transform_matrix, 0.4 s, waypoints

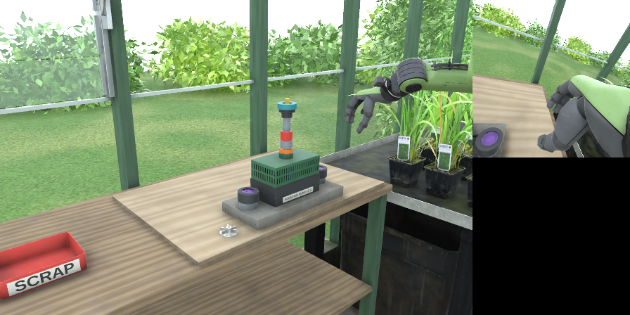R 424 -367 218, 36 2 -93, 68 -69 25, 50, tips 15 14 124, 24 79 125, 6 79 125, -10 40 66. Base. Camera 85 781 486, 53 -79 -31, -84 -55 -2
matrix: 0.636 0.682 0.361 0.424 0.724 -0.689 0.024 -0.367 0.265 0.247 -0.932 0.218; gripper: 0.050; thumb: 0.015 0.014 0.124; index: 0.024 0.079 0.125; middle: 0.006 0.079 0.125; ring: -0.010 0.040 0.066
base: 0.000 0.000 0.000

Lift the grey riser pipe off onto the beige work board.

matrix: 0.763 0.477 0.436 0.462 0.414 -0.879 0.238 -0.283 0.497 -0.001 -0.868 0.246; ring: -0.010 0.040 0.067
